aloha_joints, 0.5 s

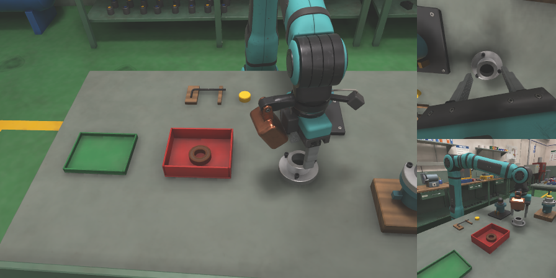R joints -12 0 103 0 76 80, 643 121 66, 0 0 -100, 93 38 0, 65. Camera 1178 55 662, -67 -16 -73, -16 98 -7
[-0.204, 0.004, 1.799, 0.003, 1.335, 1.388, 0.59]

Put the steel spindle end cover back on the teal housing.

[-0.204, 0.008, 1.814, 0.001, 1.313, 1.389, 0.59]
